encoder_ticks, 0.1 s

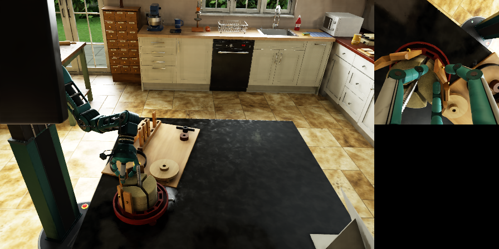R joints 17 35 81 -40 -92 -138, 531 -237 163, -10 -12 -99, -30 95 -8, 41, tips 0 -29 153, 25 15 152, -25 14 153. Torso joints 842. Base. Camera 977 -1010 952, -19 83 -53, 97 24 2
2246,2451,2972,1598,1002,481,41,0,-29,153,25,15,152,-25,14,153,842,0,0,2048

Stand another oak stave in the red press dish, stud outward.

2246,2455,2986,1598,989,470,41,0,-30,152,25,15,152,-25,15,153,842,0,0,2048
